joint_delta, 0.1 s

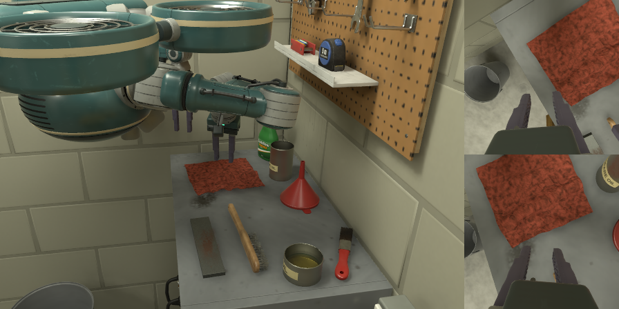R joints 72 64 -84 136 68 -76 51, 284 -164 135, 22 16 -96, 38 -92 -7, 30. L joints 85 13 -85 95 86 -95 104, 314 13 174, 0 0 -100, 38 -93 0, 30. Torso joints 683. Camera -524 -761 615, 74 52 -43, 58 -82 0

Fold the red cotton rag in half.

R443476460516370573490500 L453501469475446542555500
